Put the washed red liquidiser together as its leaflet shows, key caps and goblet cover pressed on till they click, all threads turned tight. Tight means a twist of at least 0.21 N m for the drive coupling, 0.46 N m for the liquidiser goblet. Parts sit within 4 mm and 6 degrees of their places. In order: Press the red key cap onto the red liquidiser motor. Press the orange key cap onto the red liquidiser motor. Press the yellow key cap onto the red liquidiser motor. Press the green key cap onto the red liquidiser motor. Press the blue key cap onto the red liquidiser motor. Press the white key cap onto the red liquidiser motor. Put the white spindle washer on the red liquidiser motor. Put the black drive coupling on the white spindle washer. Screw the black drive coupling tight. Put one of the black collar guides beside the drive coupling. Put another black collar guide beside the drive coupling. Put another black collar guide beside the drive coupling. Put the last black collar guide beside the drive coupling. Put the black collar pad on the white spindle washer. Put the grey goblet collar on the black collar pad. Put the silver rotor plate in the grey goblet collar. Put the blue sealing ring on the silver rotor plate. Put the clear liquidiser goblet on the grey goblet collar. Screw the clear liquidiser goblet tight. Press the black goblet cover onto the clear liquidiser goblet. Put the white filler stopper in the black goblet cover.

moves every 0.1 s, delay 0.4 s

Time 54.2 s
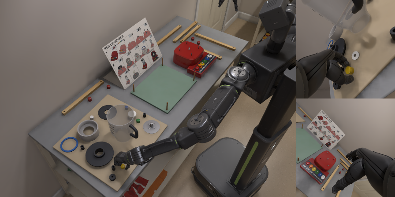C548 R608692594500600500416500554081t513490603i518589604m503590605r489590602l476588586e702666587 L461796405487598484577500436033t512484604i520438605m505437605r491466555l482467550e547716402

Lt500495500i500505500m500505500
Lt500494499i499503499m500502499r500500499
Lt500499500i500502500m500502500r500501500
Lt500497500i500504500m500505500
Lm500504500
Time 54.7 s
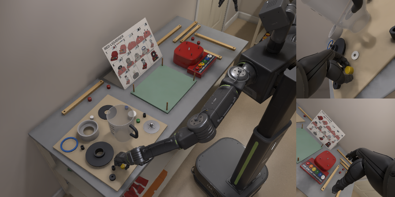C548 R608692594500600500416500554081t513490603i518589604m503590605r489590602l476588586e702666587 L461796405487598484577500436024t512479604i520443605m505442605r491466555l482467550e547716402

Lt500498500i500504500m500504500
Lt500496499i499501499m500501499
Lt501491498i499503499m500503499r500499498l501500499
L501498500t501487496i499504498m500504498r500500497l501500498
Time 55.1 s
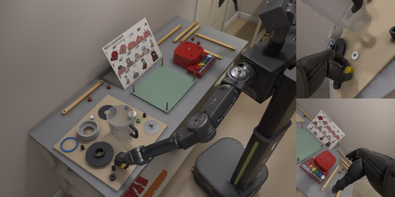C548 R608692594500600500416500554081t513490603i518589604m503590605r489590602l476588586e702666587 L461796405487598484577500436018t513477605i520446605m505446605r491467555l482467550e547716402

L501490500t501489497
L501480500t501489497i499506499m500506498r500500498l500500498
L502466500r500500498l500500498
L502454500r500500498
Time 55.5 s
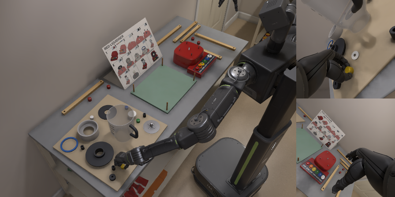C548 R608692594500600500416500554081t513490603i518589604m503590605r489590602l476588586e702666587 L461796405487598484577500436016t513475604i520446605m505446605r491466554l482467549e547716402

L502442500i499506498r500500498l501499498
L502433501
L504430505500502500500r500500498l500500498
L508431510500505500500
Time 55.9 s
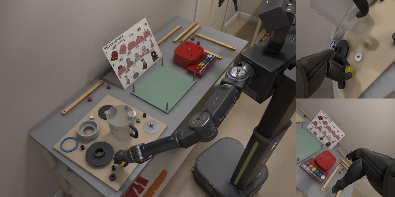C548 R608692594500600500416500554081t513490603i518589604m503590605r489590602l476588586e702666587 L461789405487598484577500436015t513475604i520447606m506446605r492467552l482467546e548713401

L514437521500510500500
L521444531501515500500m499506498r500499499l500499499
L527454542501519500500
L532464549501522500500e519484494
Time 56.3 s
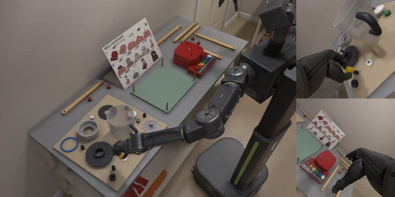C548 R608692594500600500416500554081t513490603i518589604m503590605r489590602l476588586e702666587 L462766406486598484576500435015t513475604i520447605m506446605r492467549l482466544e554700398

L535474553500524500500
L536481555501525499500r500499499l500499499
L537487556501526499500
L537490557501526499500
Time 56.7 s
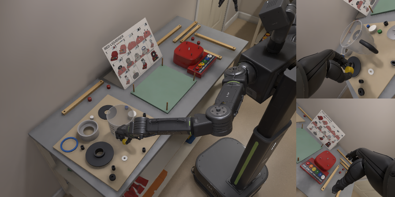C548 R609692594500600500416500554081t513490603i518589604m503590605r489590602l476588586e702666587 L469751417483598487563500423015t513475604i520447605m505447605r492466548l482466543e561694395

L538494558501526500500
L538496560501526500500t500489497r500499499
L538499562501525500500
L539501563501525499500
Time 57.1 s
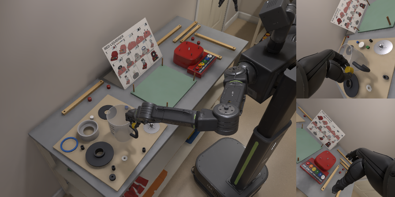C548 R608692594500600500416500554081t513490603i518589604m503590605r489590602l476588586e702666587 L478746433481598491543500410015t513475604i520447605m505447605r492465547l482465543e564691394

L539505564501525499500
L539507563501524499500
L538510563501523500500
L537512563501523500500
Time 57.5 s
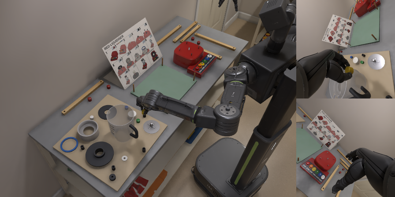C548 R609692594500600500416500554081t513490603i518589604m503590605r489590602l476588586e702666587 L491745455479598497513500401015t512475604i520447605m505447605r492464547l482465542e564692394

L538513563501522499500
L538514562501522499500
L539514561501522500500
L540515561501522500500
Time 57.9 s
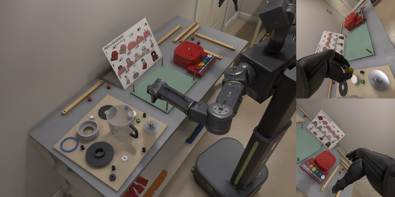C548 R608692594500600500416500554081t513490603i518589604m503590605r489590602l476588586e702666587 L502747472479598501491499400015t512475604i520447605m505447605r492464547l482465542e559693396

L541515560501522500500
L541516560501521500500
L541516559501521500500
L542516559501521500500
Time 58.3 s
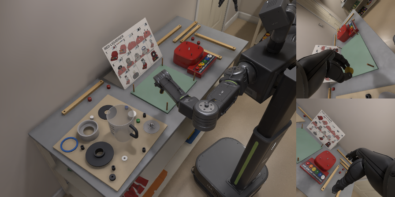C548 R608692594500600500416500554081t513490603i518589604m503590605r489590602l476588586e702666586 L515753495480598507464500407015t512475604i520447605m505447605r492464547l482465542e544698405

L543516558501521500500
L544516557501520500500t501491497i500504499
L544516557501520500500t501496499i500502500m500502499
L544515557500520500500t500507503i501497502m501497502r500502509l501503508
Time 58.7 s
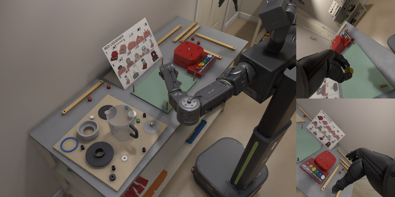C548 R609692594500600500416500554081t513490603i518589604m503590605r489590602l476588586e702666586 L528758514483598512443500418011t512472604i519449605m505448605r492464547l482465542e531706419

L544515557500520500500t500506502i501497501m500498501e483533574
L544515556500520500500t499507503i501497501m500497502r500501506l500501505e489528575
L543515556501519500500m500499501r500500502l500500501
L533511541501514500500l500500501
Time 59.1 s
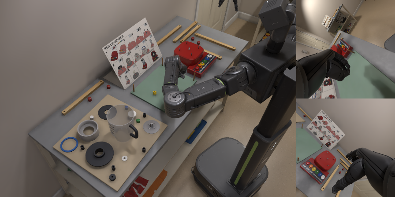C548 R609692594500600500416500554081t513490603i518589604m503590605r489590602l476588586e702666586 L540763530486598515428500431000t513464601i519453604m505453603r492464547l482465543e523715433

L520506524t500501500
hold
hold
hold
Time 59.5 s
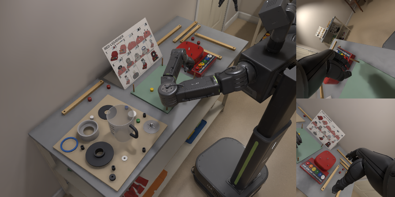C548 R609692594500600500416500554081t513490603i518589604m503590605r489590602l476588586e702666586 L555769550490598517413500450009t512472605i520449605m505449605r492466555l482467549e519727462

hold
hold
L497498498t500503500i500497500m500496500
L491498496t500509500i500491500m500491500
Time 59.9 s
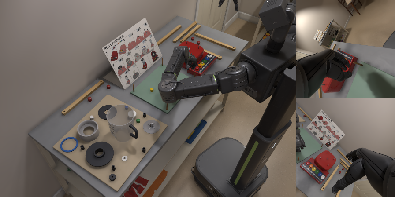C548 R609692594500600500416500554081t513490603i518589604m503590605r489590602l476588586e702666586 L557769553490598518412500452010t512472604i520449605m505449605r492466555l482467550e519728465

L477503492t500511500i500489500m500489500
L463509488
L450515484500499500500
L441519482
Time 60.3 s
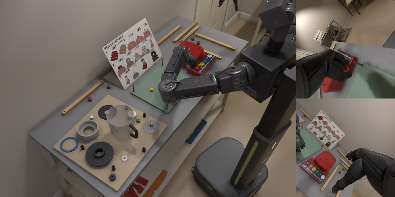C548 R609692594500600500416500554081t513490603i518589604m503590605r489590602l476588586e702666586 L557769553490598518412500452013t512474604i520448605m505447605r492466555l482467550e519728465

L437520480m500499500
L435521480500499501500
L434521479
L435521480500499501500
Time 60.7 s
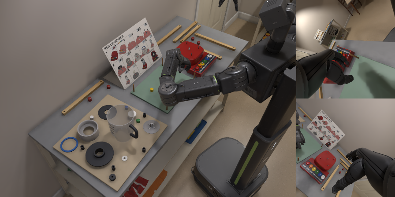C548 R609692594500600500416500554081t513490603i518589604m503590605r489590602l476588586e702666586 L542773548491598518413501451033t512483604i520438605m505438605r492466555l482467550e519727458

L435521480e500502503
L438520481500498501500
L446518483
L458516486
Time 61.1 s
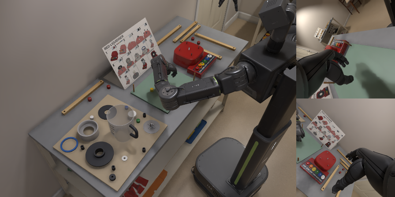C548 R609692594500600500416500554081t513490603i518589604m503590605r489590602l476588586e702666586 L524779543490598518413501451033t512484604i520438605m505437606r492466555l482467550e519728454

L474515491
L487514496
L496510499
hold
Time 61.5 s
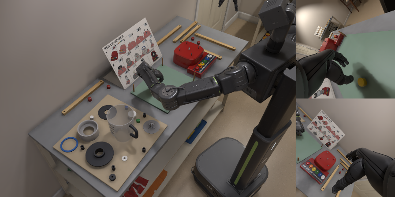C548 R608692594500600500416500554081t513490603i518589604m503590605r489590602l476588586e702666586 L503786537490598518414501450033t512484604i520438605m505437606r492466555l482467550e520729456

hold
hold
hold
L501505498
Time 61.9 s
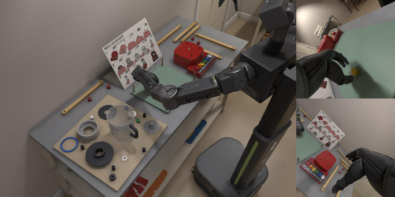C548 R609692594500600500416500554081t513490603i518589604m503590605r489590602l476588586e702666586 L499790536490598518414500449033t512484604i520438605m505437606r492466555l482467550e520731458

L502511498
L502516498
L502516499
L501511499
hold
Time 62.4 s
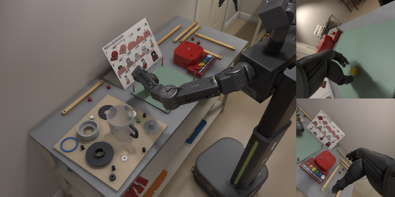C548 R609692594500600500416500554081t513490603i518589604m503590605r489590602l476588586e702666586 L499791536489598518414500449033t512484604i520438605m505437606r492466555l482467550e520731458

hold
hold
hold
Lt500494500i500505500m500506500
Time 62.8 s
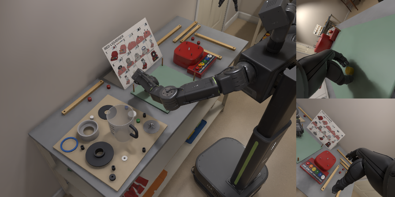C548 R609692594500600500416500554081t513490603i518589604m503590605r489590602l476588586e702666586 L499796536490598518414500449033t512484604i520438605m505437606r492466555l482467550e521733458

Lt500489500i500511500m500512500
Lt501496500i500502500m500502500l500500499
Lt501492498i499504499m500504498r500500498l500500498
Lt500501500i500504500m500504500r499500500l501500500
Lt500498500i500503500m500504500l500500501
Lt500494499i499504499m500504499r500500499l500500499
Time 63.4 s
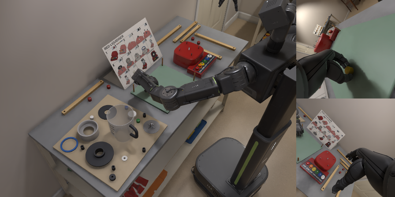C548 R609692594500600500416500554081t513490603i518589604m503590605r489590602l476588586e702666586 L499796536489598518414500449019t512477605i520445605m505445606r492466555l482467550e521733458

Lt501487497i499504499m500504498r500500497
L501495500t501488496i499504499l501500498
L501488500t501488496i499506498m500505498r500500498l501499498
L504483501t501489497i499507498m500506498r500500498l501499498
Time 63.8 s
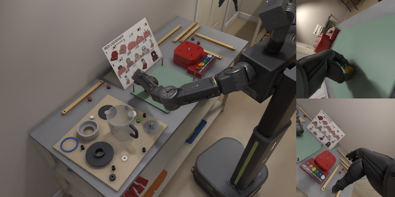C548 R609692594500600500416500554081t513490603i518589604m503590605r489590602l476588586e702666586 L499796536489598518414500449018t513477605i520446605m505447606r491466555l482467550e521733458

L508482503500501500500r500500498
L517483509500503500500r500500498l500500498
L528484516500505500500e498495505
L540483524500507500500r500499498l500500498e498495509
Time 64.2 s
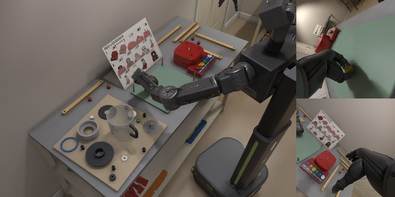C548 R609692594500600500416500554081t513490603i518589604m503590605r489590602l476588586e702666586 L499793536489598518414500449015t513474604i520446605m506447605r492466552l482467547e520732458

L550482530500509500500
L556481533500510500500
L559480534500510499500
L560480534500510499500r500499499l500499499
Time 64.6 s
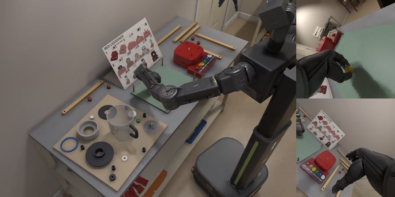C548 R609692594500600500416500554081t513490603i518589604m503590605r489590602l476588586e702666586 L505789539490598518412500452015t513475604i520447605m506447605r492466550l482467545e520731458

L560480533500511499500
L561481532500511500500e502500534
L561481531500510500500e503499536
L563483530500509500500e505499537
